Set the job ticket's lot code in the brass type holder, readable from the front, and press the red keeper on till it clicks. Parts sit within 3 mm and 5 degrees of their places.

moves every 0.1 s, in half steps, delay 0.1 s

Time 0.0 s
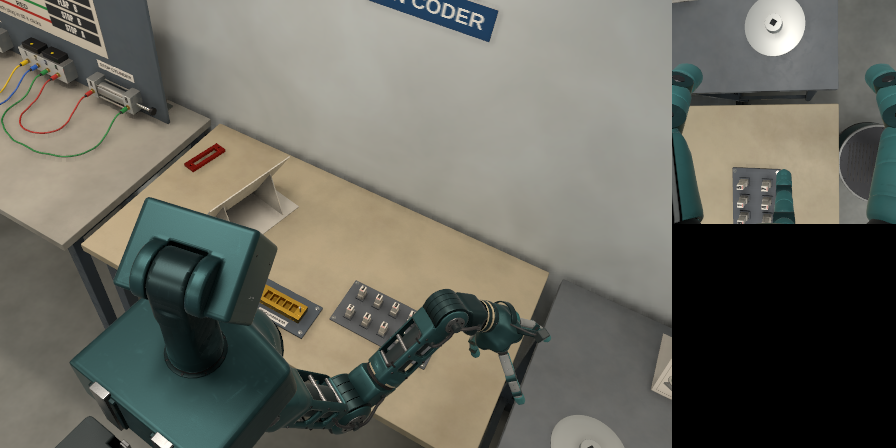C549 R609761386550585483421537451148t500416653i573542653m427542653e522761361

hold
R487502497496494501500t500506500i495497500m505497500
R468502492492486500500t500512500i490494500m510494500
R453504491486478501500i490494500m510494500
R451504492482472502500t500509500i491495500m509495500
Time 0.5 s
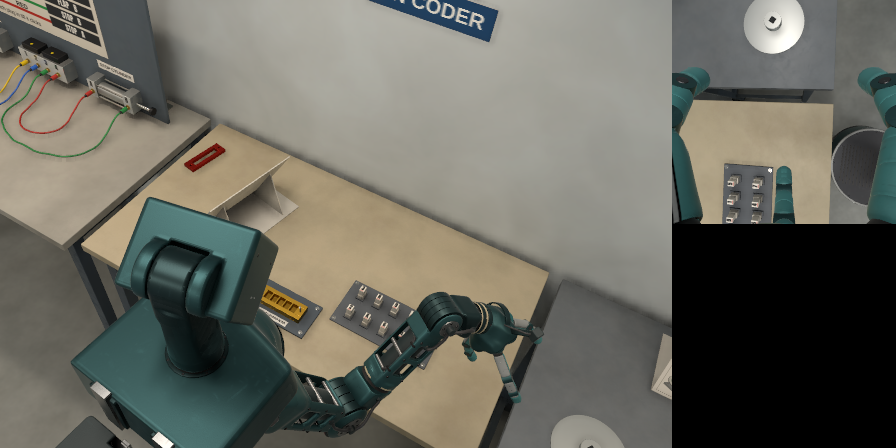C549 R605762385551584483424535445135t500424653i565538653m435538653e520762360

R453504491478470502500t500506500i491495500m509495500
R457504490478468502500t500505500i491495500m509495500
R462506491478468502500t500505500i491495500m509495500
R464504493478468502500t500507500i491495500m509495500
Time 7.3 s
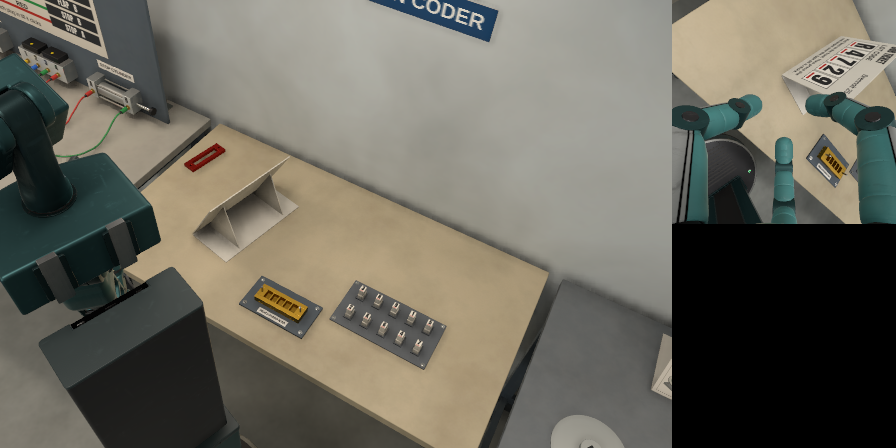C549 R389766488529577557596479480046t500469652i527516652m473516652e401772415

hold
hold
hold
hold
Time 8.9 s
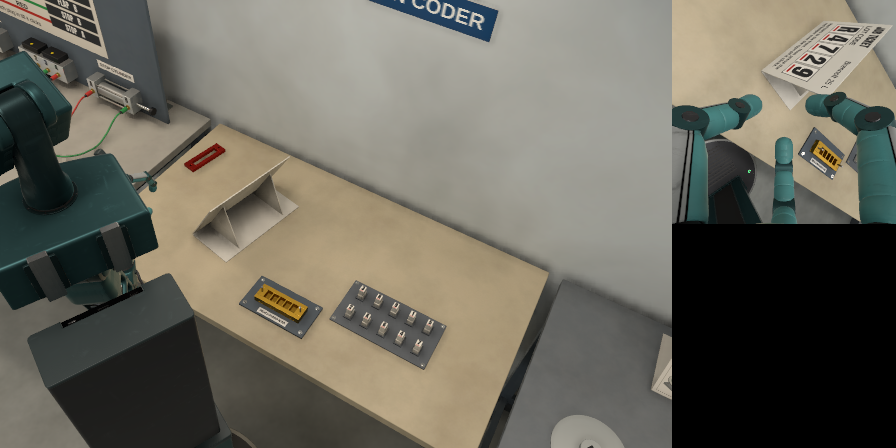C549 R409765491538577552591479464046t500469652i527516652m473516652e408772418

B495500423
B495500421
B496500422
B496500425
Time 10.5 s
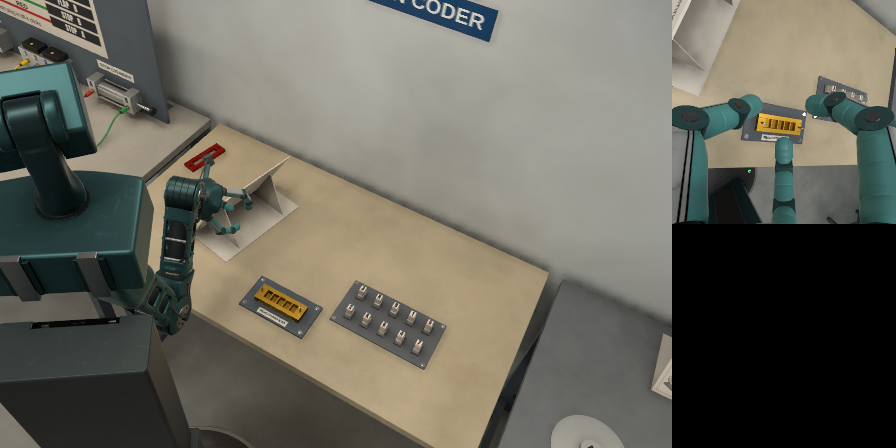C549 R460765481556577531567479429046t500469652i527516652m473516652e428772416

R500512500e500512500
R500526500e500528502
R500542500e500542500
R500552500e496548493
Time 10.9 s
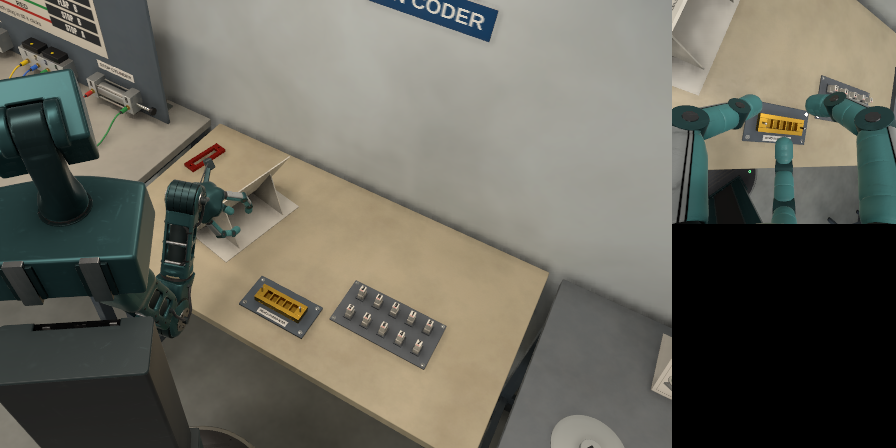C549 R460770481556577531567479429046t500469652i527516652m473516652e428777416

R500556500e496548489
R500548500e499544496
R500542500e500542502
R500542500e500542502
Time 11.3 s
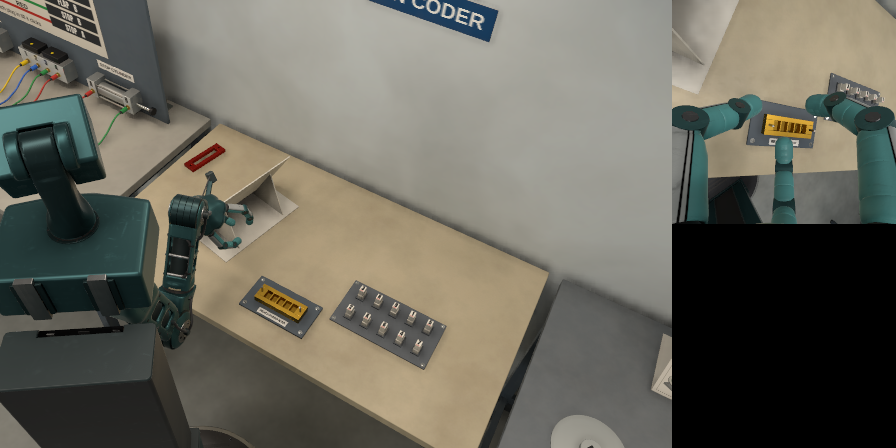C549 R460781481556577531567479429046t500469652i527516652m473516652e428786415

R500542500e500542500
R500538500e501540504
R500524500e505534513
hold
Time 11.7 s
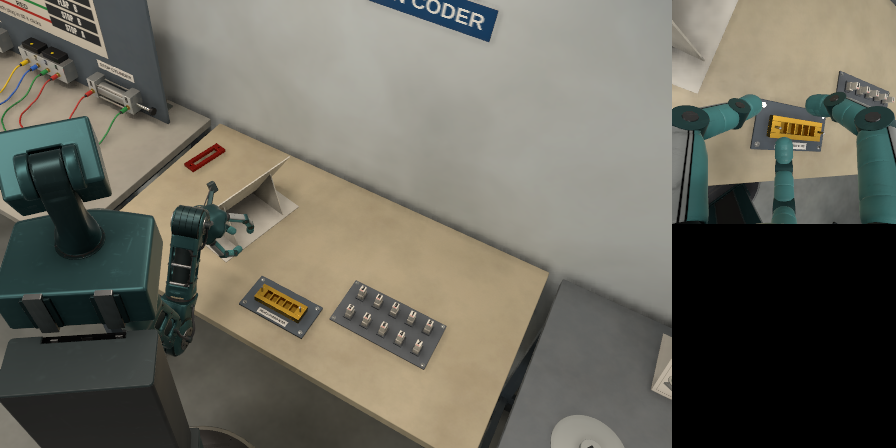C549 R460788481556577531567479429046t500469652i527516652m473516652e428793415

hold
hold
hold
hold
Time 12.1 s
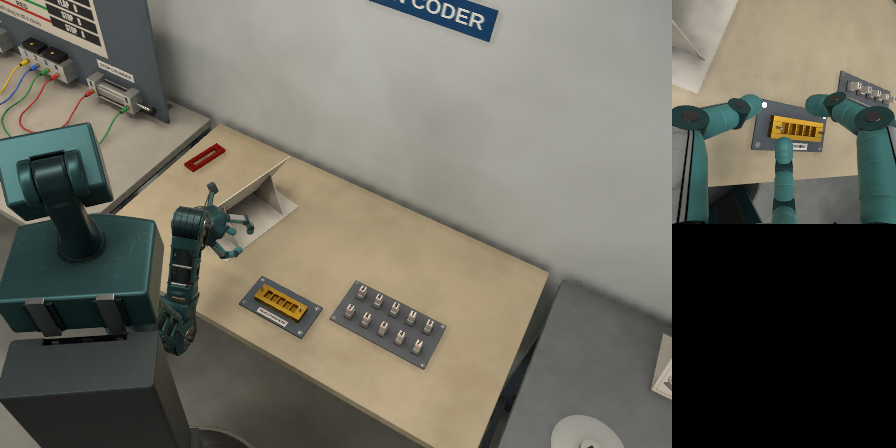C549 R460788482556577531567479429046t500469652i527516652m473516652e428795416

R520506496
R543512491
R567518486500502500500
R583522485500508500500
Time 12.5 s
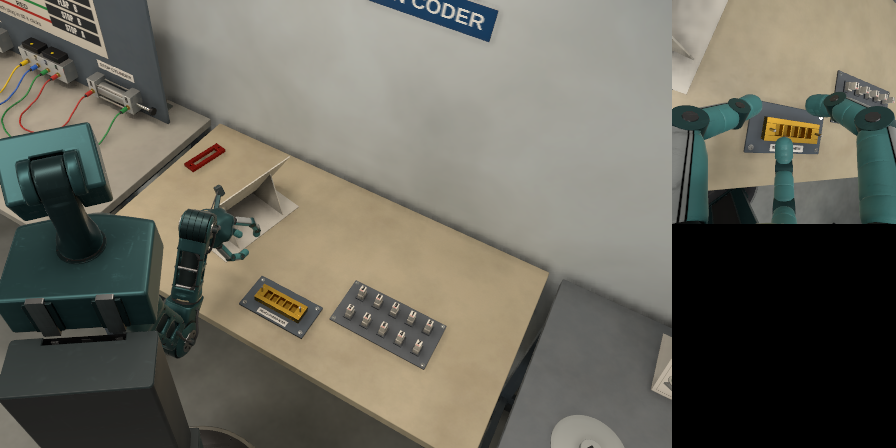C549 R468790480556577531567479429046t500469652i527516652m473516652e431795414

R594524483498518500500
R599524484496526499500
R597524484494532499500
R593524485496536499500
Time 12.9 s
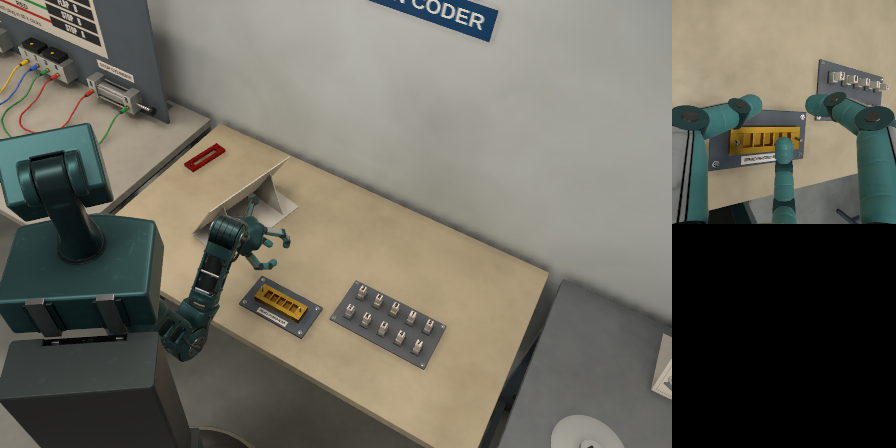C549 R486795477560577521557478421046t500469652i527516652m473516652e435795414

R591524484495538497500
R587522484495538497500
R585520487494536499500
R583520487494536499500
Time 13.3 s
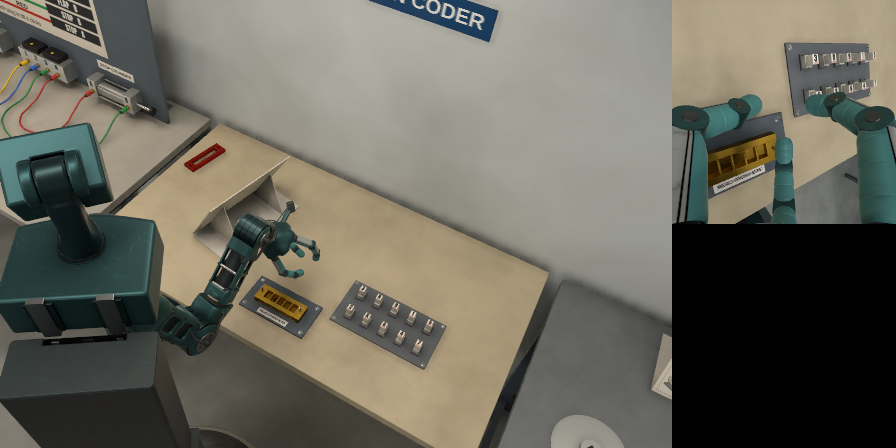C549 R504800473563578502534474410046t500469652i527516652m473516652e440793416

R585520487495536497500
R587522486495538497500
R593522485496536499500
R597524484496536499500
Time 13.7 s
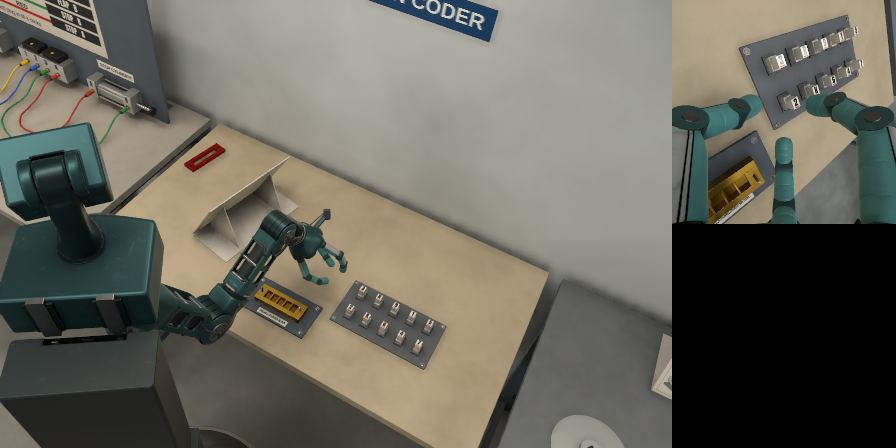C549 R522804469561577482509470405046t500469652i527516652m473516652e448789421

R601524484496532499500
R601524484498526498500
R595522485500514498500
R583522485500504498500
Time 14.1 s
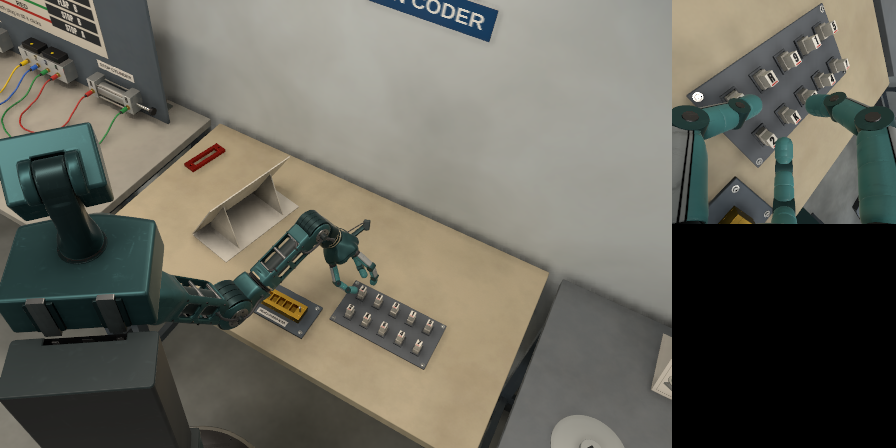C549 R546810465556576467488467406046t500469652i527516652m473516652e463779427

R559526490
R536528495
R514518499
R504506501
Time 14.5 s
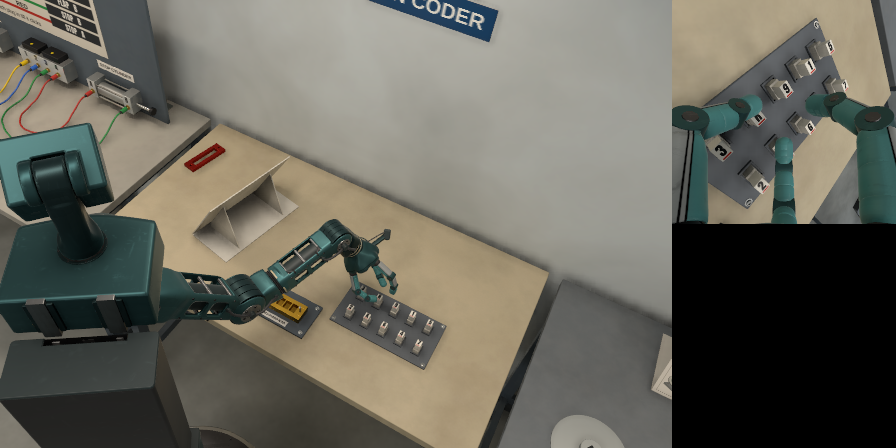C549 R554815463556576466488467406046t500469652i527516652m473516652e467776427

hold
hold
R496524503500498500500t500503500i498499500m502499500
R495546505500496500500t500508500i493496500m507496500
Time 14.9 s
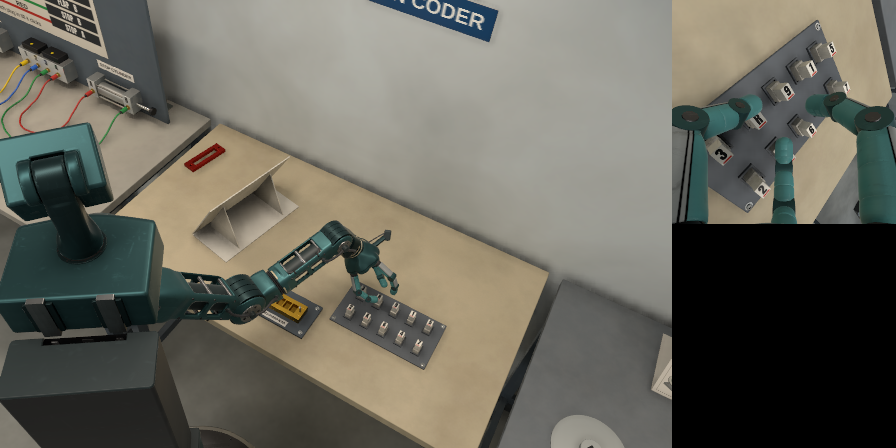C549 R555817463556576467489467406045t500469652i527515652m473515652e467776427

R496546503t500512500i490494500m510494500
R498528502t500511500i490494500m510494500
R500514500t500504499i495497498m505497498
Rt500501500i498499500m502499500
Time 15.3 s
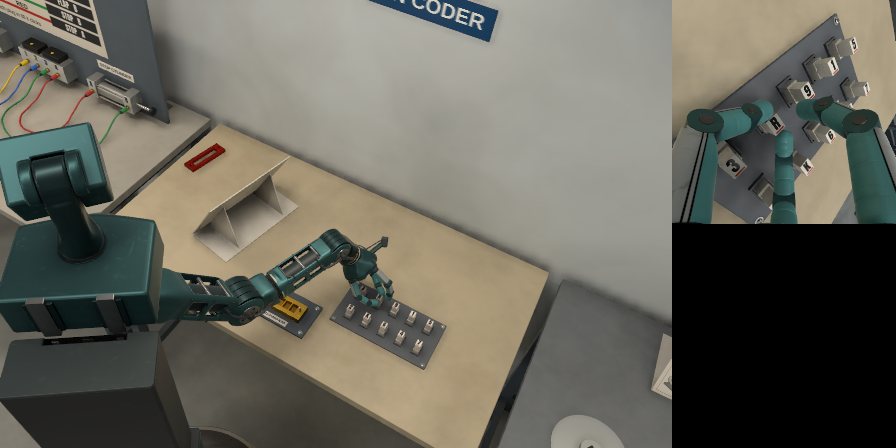C549 R554824464557576468490467406022t500481652i517510652m483510652e467777426

Rt500501499i498499499m502499499
Rt500505498i495497498m506497498
Rt500506498i494496497m507496497
Ri495497498
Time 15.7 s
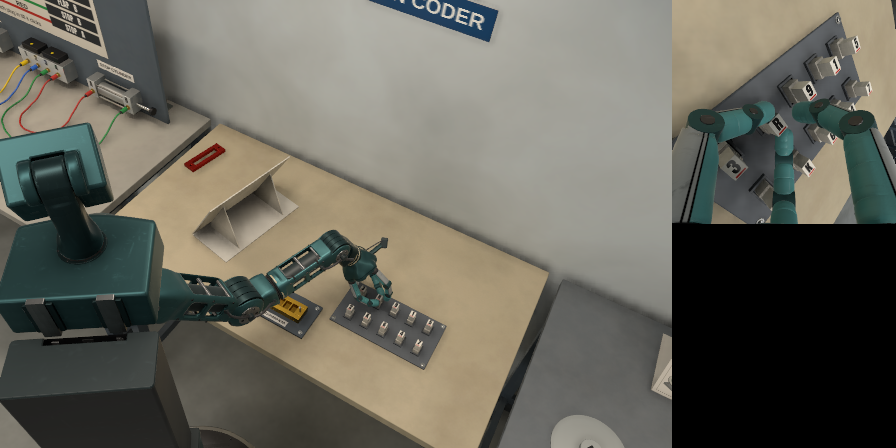C549 R554824464557576468490467406018t500482652i514508651m484509652e467777426

R500494500t500504499m505497498
R500474500
R496452501
R480432502
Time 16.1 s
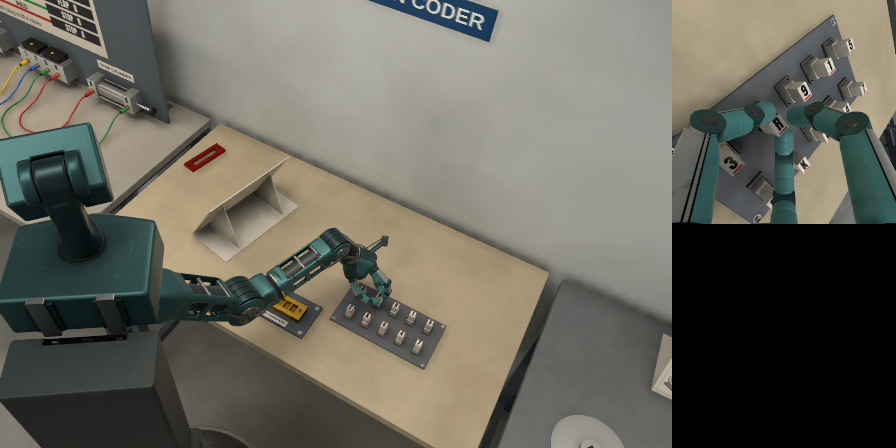C549 R554819464557576468490467406015t500482652i510506649m485509652e467777426

R458428502
R425450501
R398478500
R384496501
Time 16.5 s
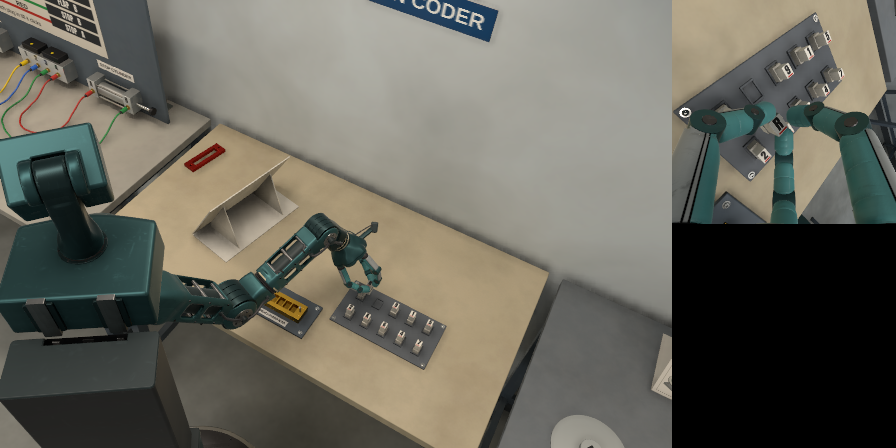C549 R543809464557576468491468406015t500482652i510506649m485509652e462780426

R382500504
R382504504
R384504501
R384502501498504500500
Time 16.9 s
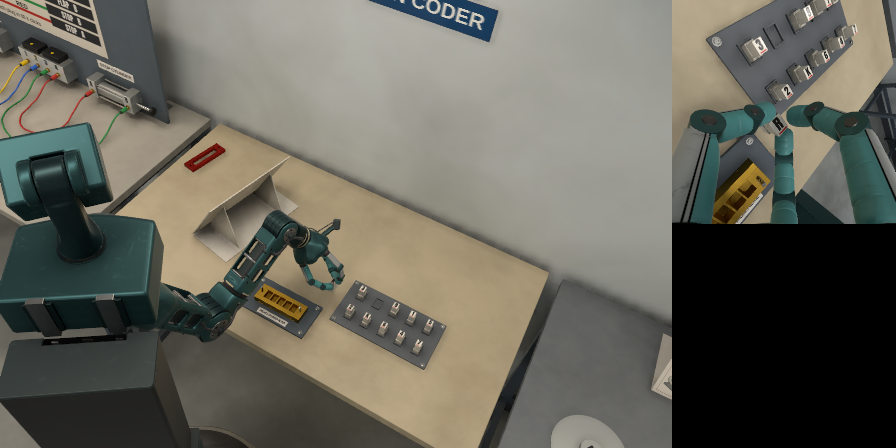C549 R519808465557576469491468406015t500482652i510506649m485509652e448789422

R382502502
R382502504
R384504503500502502500
R394514503
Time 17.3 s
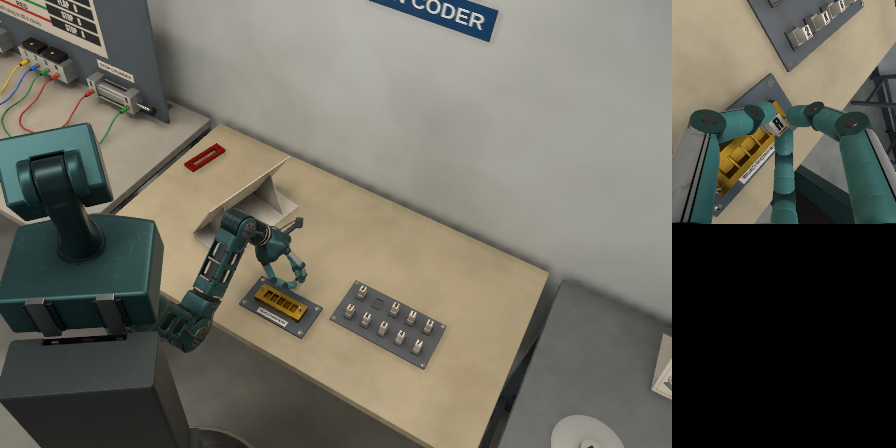C549 R495808465557575468489468406015t500482652i510506649m485509652e435794418

R411528502
R445540499
R475544499
R496532499
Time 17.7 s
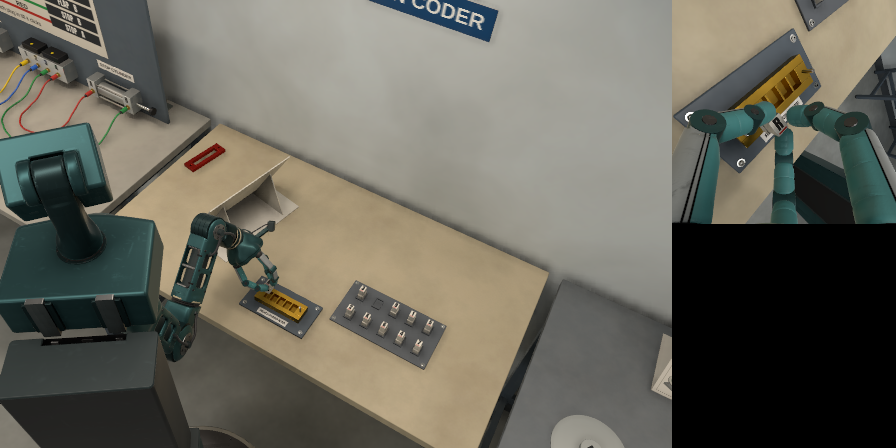C549 R480814465557576467489468406015t500482652i510506649m485509652e427796413

hold
hold
hold
R498502502
R498506502
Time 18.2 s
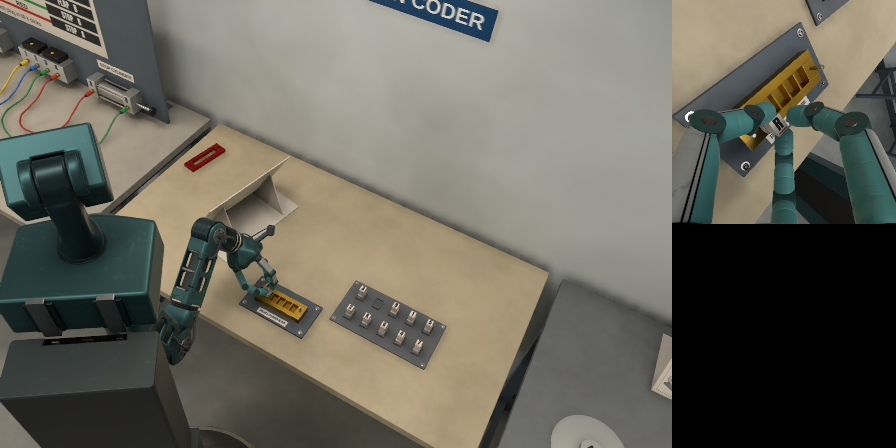C549 R480817465556576467489468406015t500482652i510506649m485509652e427797411

R500508502
R500508500
R500508500
R500508500
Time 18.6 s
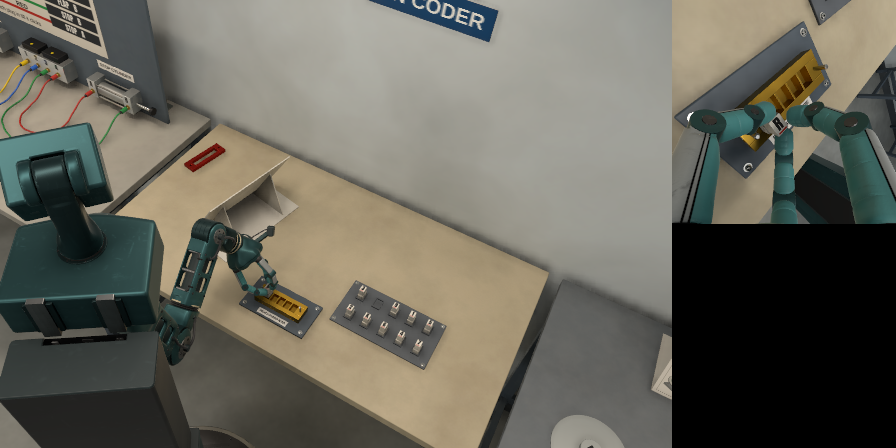C549 R480819466556576467489468406015t500482652i510506649m485509652e426797411

hold
hold
hold
R500508500t500502499m502499499
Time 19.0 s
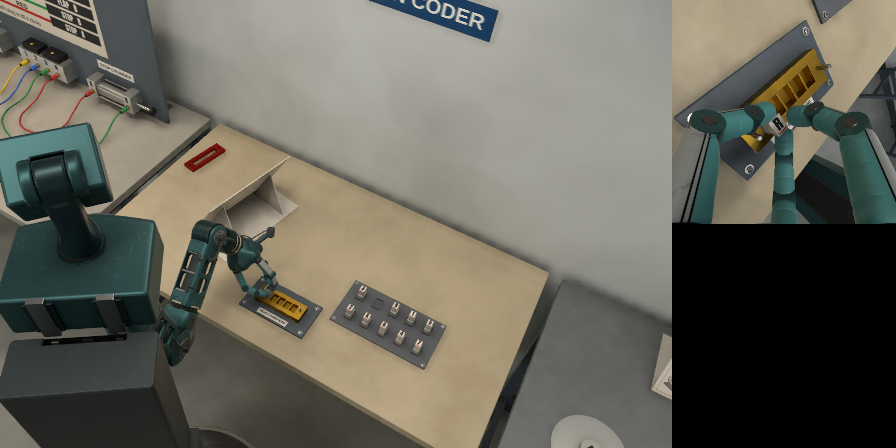C549 R480820466556576467489468406015t500482652i510506649m485509652e426797411

R498514500t500501500m501500500
R498514500t500499500i501501500m499501500
R500510500t500498500i502501500m499501500
R500504500t500497499i503502500m498501499
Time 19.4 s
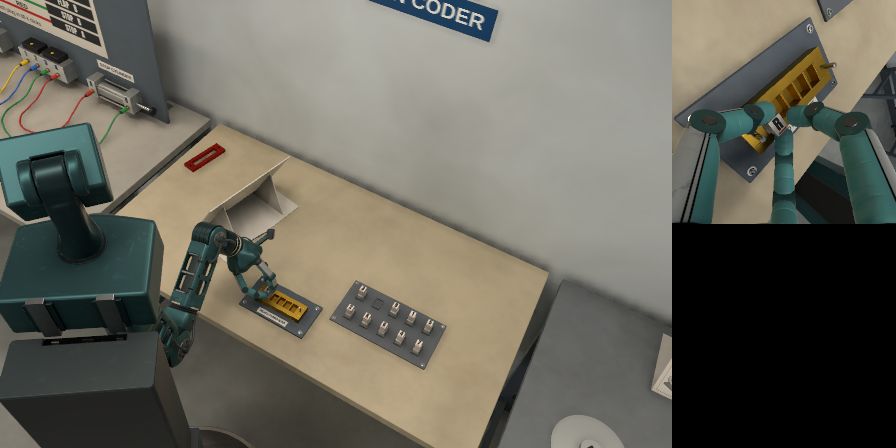C549 R479822466556576467489468406016t500481652i510506649m484509652e426797410

R500494500t500497500m498501500
R500472500t500492500i510506501m492504500
R505454497t500490501i513507503m491505501
R534450489i512507502
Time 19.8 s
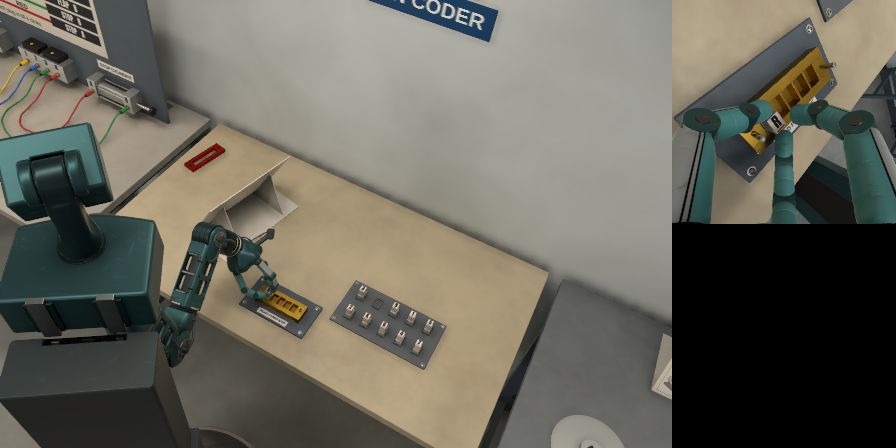C549 R480819466556576467489468406029t500475652i516509650m479512652e427797411

R565460479i508504502m495503500
R592478469
R603492465
R609498464
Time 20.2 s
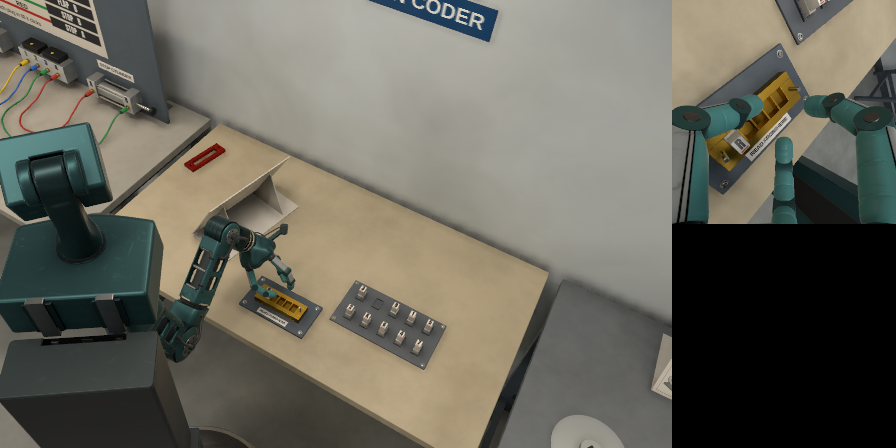C549 R491812462556576467489468406045t500469653i526515652m473515652e431796413

R609500464500500498500
R607500464
R607500462
R609498462
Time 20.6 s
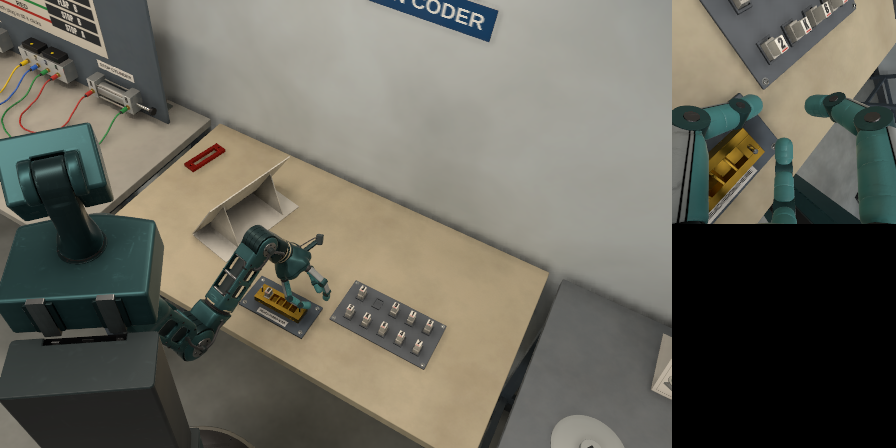C549 R514812454556576467489467406045t500469653i526515652m473516652e440794414

R609500464
R607500464
R607500464
R607498464
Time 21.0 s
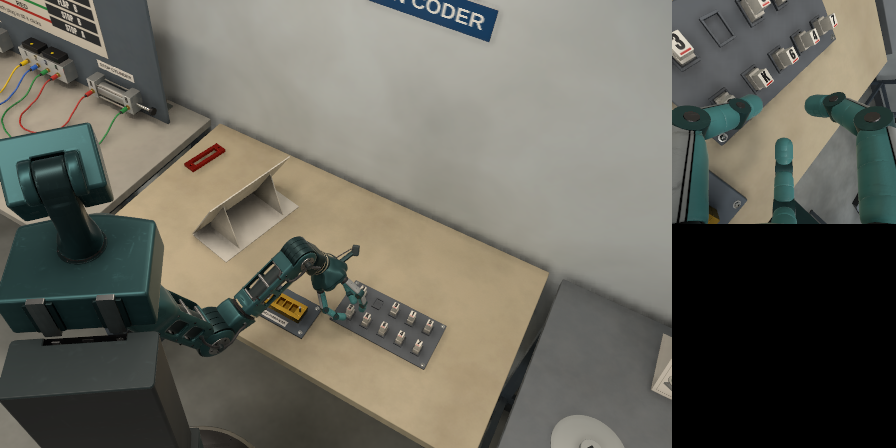C549 R536812447556576467488467406045t500469653i526515652m473516652e452790414

R607500464500498498500
R601502465
R588508470
R559522480
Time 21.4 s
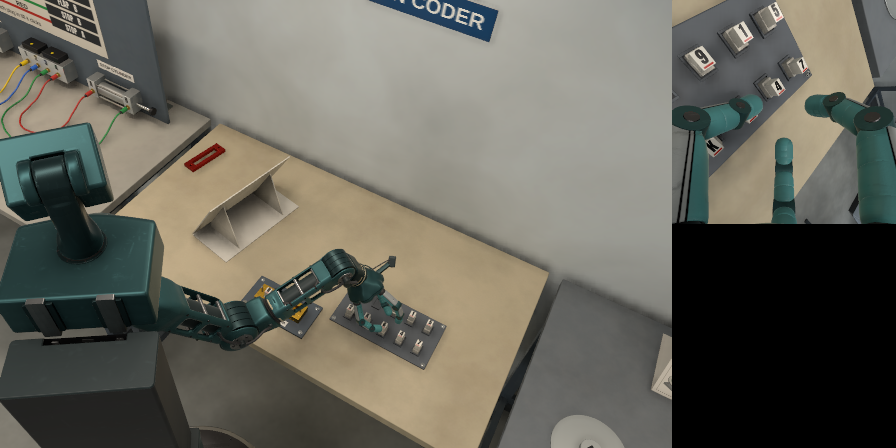C549 R558813439557575467489467406045t500469653i526515652m473516652e467782414

R529534490
R508526498
hold
hold
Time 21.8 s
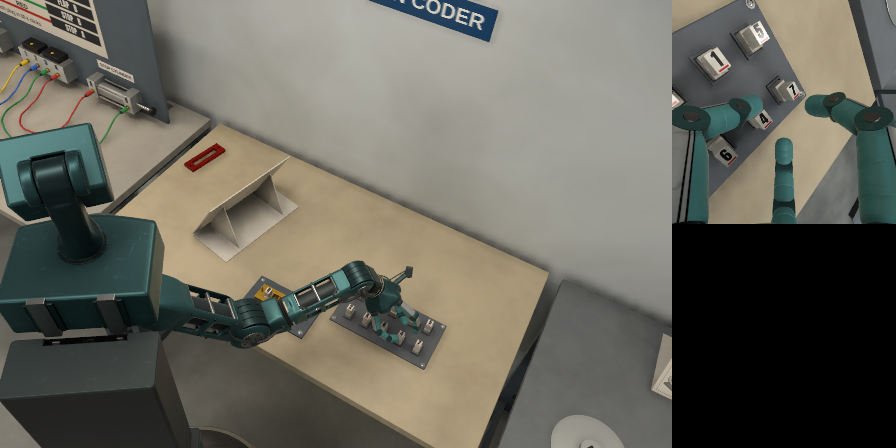C549 R567818436557575467489467406046t500469653i526515652m473516652e472778413

hold
R500516500t500504500i498499500m502499500
R500530500500498500500t500509500i493496500m507496500
R500532500500496500500t500513500i490494500m510494500
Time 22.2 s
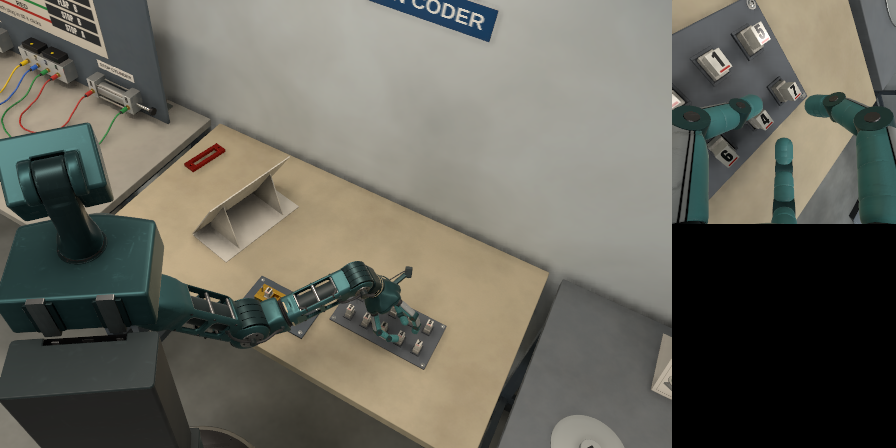C549 R567819436557575467489467406045t500470653i526515652m473516652e472779413

R500524500t500506500i490494500m510494500
R500514500t500506500i495497500m504498500
Ri497498500m504498500
Rt500505498i497498498m503498498
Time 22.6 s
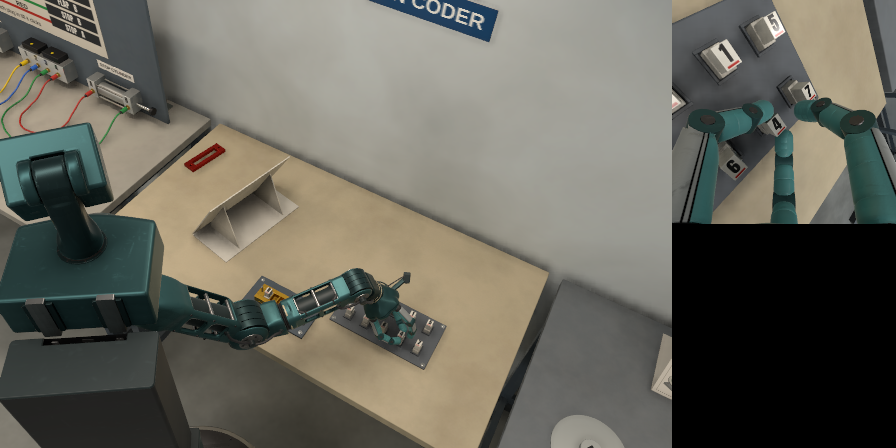C549 R567824436558575468491467406023t500480653i516509653m483510652e471779413

Rt500506497i494496497m506496497
hold
hold
R498478500t500504499
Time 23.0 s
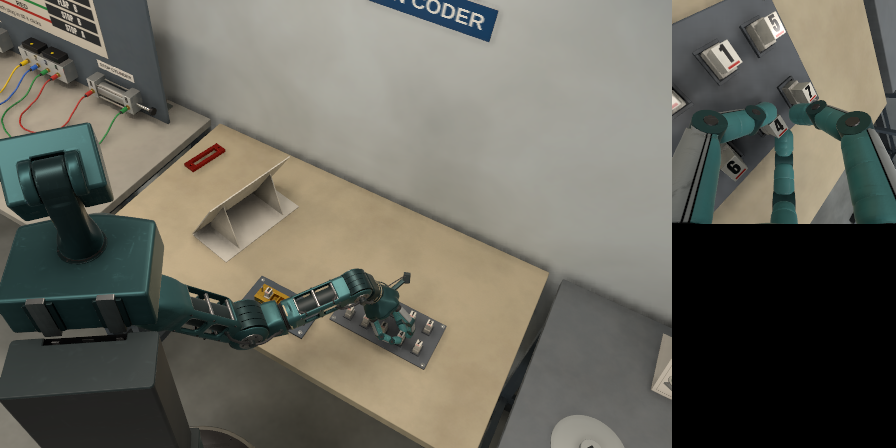C549 R567824436558575468491467406016t500483652i511507650m484509652e471779413

R498456500m506497498
R489434504
R473428508
R442446518
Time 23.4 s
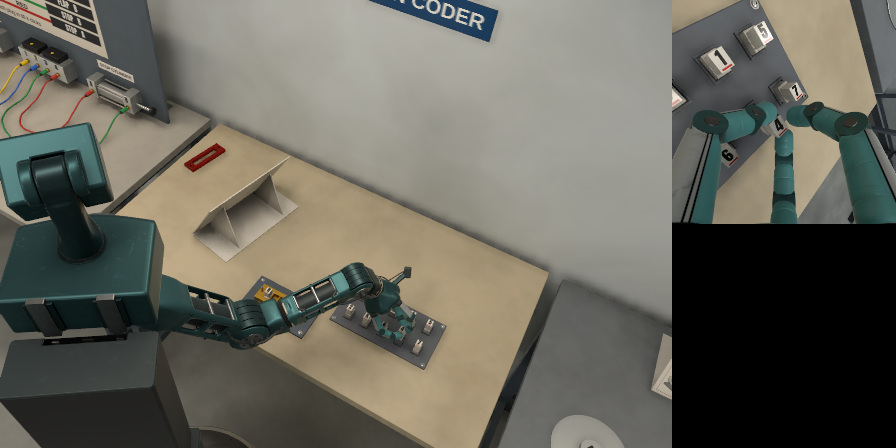C549 R565814437558575468491468406015t500483652i510506650m484509652e470779413

R418472527
R402492532
R399498533498502500500
R399502533
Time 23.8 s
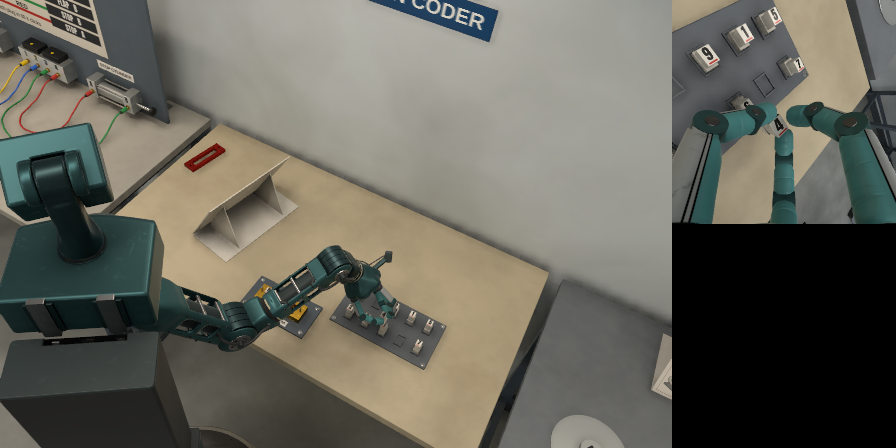C549 R549808442558575469491468406015t500483652i510506650m484509652e459787414

R399500533
R400500532
R399500533500502500500
R399502533
